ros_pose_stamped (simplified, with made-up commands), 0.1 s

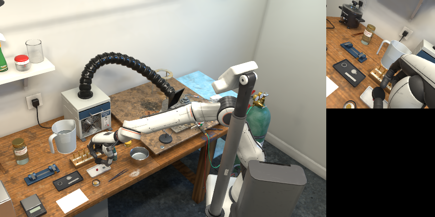R 68 723 104, -8 14 -99, 51 86 9, 16, tips 24 40 155, 24 91 157, 9 64 89, -14 60 80, -31 59 73. Camera -1020 374 1222, 82 5 -58, 11 -99 7
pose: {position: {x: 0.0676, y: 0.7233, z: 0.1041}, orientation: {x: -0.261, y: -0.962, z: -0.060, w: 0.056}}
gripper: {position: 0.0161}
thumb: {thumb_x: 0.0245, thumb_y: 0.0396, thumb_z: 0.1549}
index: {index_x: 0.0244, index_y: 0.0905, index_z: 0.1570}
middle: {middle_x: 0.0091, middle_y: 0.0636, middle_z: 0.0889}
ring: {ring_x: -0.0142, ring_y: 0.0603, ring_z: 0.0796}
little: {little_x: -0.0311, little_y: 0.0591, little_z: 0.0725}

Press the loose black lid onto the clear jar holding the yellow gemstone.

pose: {position: {x: 0.0287, y: 0.7248, z: 0.0788}, orientation: {x: -0.261, y: -0.964, z: -0.038, w: 0.025}}
gripper: {position: 0.0011}
thumb: {thumb_x: 0.0250, thumb_y: 0.0475, thumb_z: 0.1519}
index: {index_x: 0.0255, index_y: 0.0826, index_z: 0.1538}
middle: {middle_x: 0.0091, middle_y: 0.0628, middle_z: 0.0893}
ring: {ring_x: -0.0144, ring_y: 0.0607, ring_z: 0.0792}
little: {little_x: -0.0303, little_y: 0.0586, little_z: 0.0730}
